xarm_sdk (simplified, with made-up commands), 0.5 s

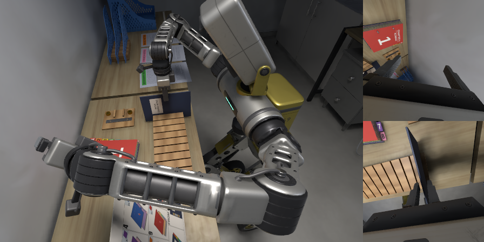R 321 -179 151, 0 1 -100, -11 -99 -1, 20. L 600 163 331, 53 -69 -49, 64 -6 77, 110. Base. Camera 382 503 728, -12 -67 -74, -97 23 -5
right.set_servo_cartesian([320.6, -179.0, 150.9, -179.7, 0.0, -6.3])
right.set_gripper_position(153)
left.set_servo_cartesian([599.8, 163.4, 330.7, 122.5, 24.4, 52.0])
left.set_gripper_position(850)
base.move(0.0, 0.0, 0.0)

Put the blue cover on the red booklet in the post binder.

right.set_servo_cartesian([320.8, -178.7, 169.2, -179.7, 0.0, -6.3])
right.set_gripper_position(0)
left.set_servo_cartesian([599.9, 163.6, 330.7, 122.5, 24.3, 51.9])
base.move(-0.2, -0.1, 0.0)
